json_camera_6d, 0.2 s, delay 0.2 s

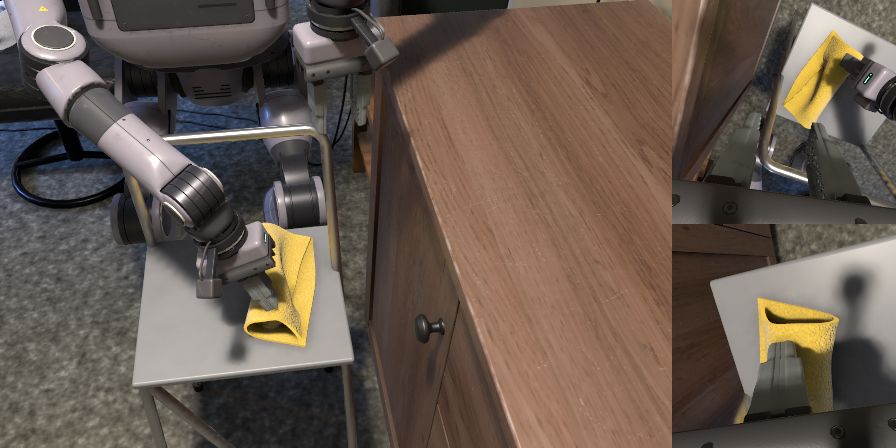R -98 108 904, 38 68 63, -92 34 19, 0. L 4 -135 782, 1 70 72, -94 25 -24, 42. Camera 1277, 0 -70 -71
{"right": {"position": [-0.098, 0.108, 0.904], "rotation": [0.081, 0.649, -0.756, -0.922, 0.336, 0.190], "gripper": 0.000}, "left": {"position": [0.004, -0.135, 0.782], "rotation": [0.345, 0.670, -0.658, -0.939, 0.251, -0.236], "gripper": 0.042}}

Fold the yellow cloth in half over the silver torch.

{"right": {"position": [-0.114, 0.076, 0.877], "rotation": [0.083, 0.654, -0.752, -0.932, 0.318, 0.174], "gripper": 0.008}, "left": {"position": [0.004, -0.135, 0.782], "rotation": [0.345, 0.670, -0.658, -0.939, 0.251, -0.236], "gripper": 0.042}}
